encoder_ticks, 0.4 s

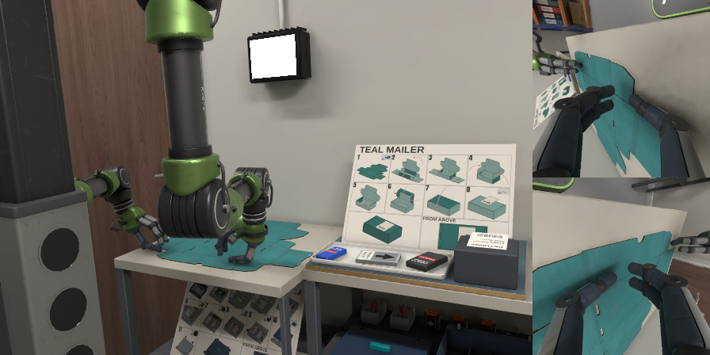R joints -16 -7 101 2 -84 -74, 433 -23 26, 11 71 -70, -10 71 70, 15, tips 0 -15 144, 12 18 147, -12 18 147. L joints 22 -5 96 14 -89 -113, 432 222 30, 9 -79 -61, 11 62 -78, 19, tips 0 19 145, 12 -17 146, -12 -17 146. Torso joints 744. Base. Camera -515 -710 418, 85 50 -16, 50 -87 -6
1870,1966,3192,2076,1092,1201,15,0,-15,144,12,18,147,-12,18,147,2302,1997,3142,2206,1037,763,19,0,19,145,12,-17,146,-12,-17,146,744,0,0,2048

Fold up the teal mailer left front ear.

1870,1967,3185,2078,1097,1201,32,0,-31,149,12,18,146,-12,18,146,2297,1998,3140,2206,1039,768,19,0,19,146,12,-17,146,-12,-17,146,743,0,0,2048
